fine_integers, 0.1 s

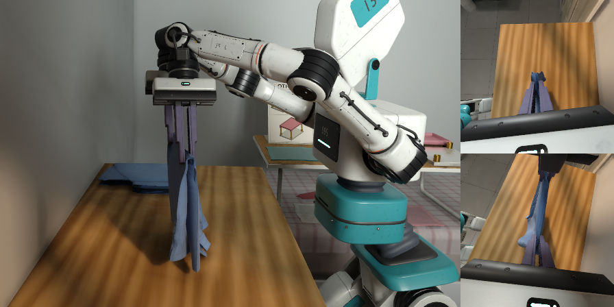R 542 67 1027, -4 44 -90, 100 8 0, 8. L 526 262 1026, -4 40 -92, 100 8 0, 10. Base. Camera 607 1384 1288, -15 -96 -22, -99 14 4
54205,6696,102702,-18794,-20363,-4362,792,52554,26171,102583,-19054,-20620,-3972,1000,0,0,0

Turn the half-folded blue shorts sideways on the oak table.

54024,6763,104780,-18904,-20277,-4305,414,52639,26306,104732,-19109,-20524,-4081,545,1,-5,-3
